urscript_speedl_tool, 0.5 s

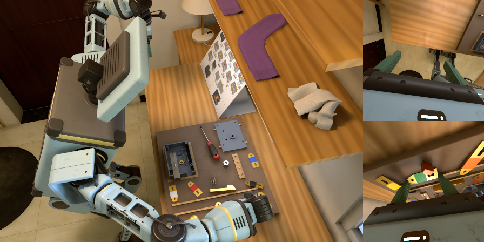R 164 1109 480, -9 87 49, -99 -3 -12, 72. L -208 828 1111, 0 100 0, 13 0 -99, 110. Base. Camera 1152, -6 78 63, 100 7 0

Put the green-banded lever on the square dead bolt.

speedl(in_tool([-0.103, 0.084, -0.034, -0.22, 0.18, -0.44]), a=5) # right
rq_move(101) # right
speedl(in_tool([0.000, 0.000, 0.000, 0.00, 0.00, 0.00]), a=5) # left
rq_move(0) # left
set_base([0.000, 0.000, 0.000])
